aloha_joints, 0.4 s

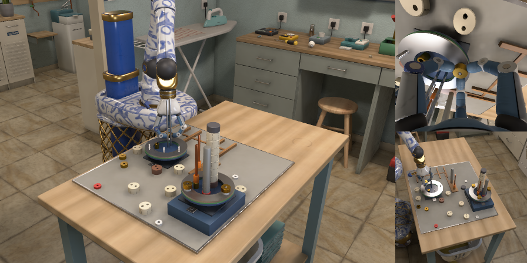R joints 20 14 -22 127 11 30 -123, 358 -248 890, 13 -10 -99, 30 95 -6, 24, tips 0 -22 133, 17 10 131, -17 9 132. Torso joints 486. Base. Camera 1190 -1189 1538, -54 72 -45, 80 60 1
[0.347, 0.247, -0.385, 2.224, 0.201, 0.528, -2.149, 0.17, 0.000, -0.022, 0.133, 0.017, 0.010, 0.131, -0.017, 0.009, 0.132, 0.486, 0.000, 0.000, 0.000]

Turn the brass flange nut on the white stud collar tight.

[0.603, 0.254, -0.184, 2.195, 0.306, 0.591, -2.912, 0.18, 0.000, -0.022, 0.132, 0.018, 0.011, 0.131, -0.018, 0.010, 0.131, 0.486, 0.000, 0.000, 0.000]
